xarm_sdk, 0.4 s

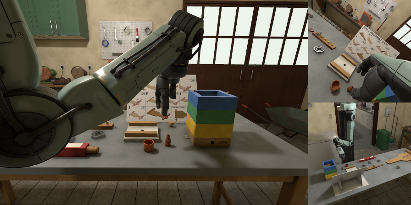R 381 -286 175, 1 3 -100, 100 -1 1, 54, tips 19 20 149, 31 93 150, 8 93 150, -13 48 79. Camera -97 -208 325, 96 -9 -26, -9 -100 1
arm.set_servo_cartesian([380.8, -285.7, 174.8, 179.3, -1.9, 89.7])
arm.set_gripper_position(395)
arm.move_thumb(19.5, 20.0, 148.7)
arm.move_index(30.7, 92.7, 149.9)
arm.move_middle(8.3, 92.6, 149.8)
arm.move_ring(-13.2, 48.4, 79.4)

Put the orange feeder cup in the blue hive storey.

arm.set_servo_cartesian([379.3, -263.2, 92.6, 180.2, 0.0, 90.0])
arm.set_gripper_position(397)
arm.move_thumb(19.5, 19.7, 148.7)
arm.move_index(30.7, 92.8, 149.8)
arm.move_middle(8.2, 92.6, 149.7)
arm.move_ring(-13.2, 48.4, 79.3)
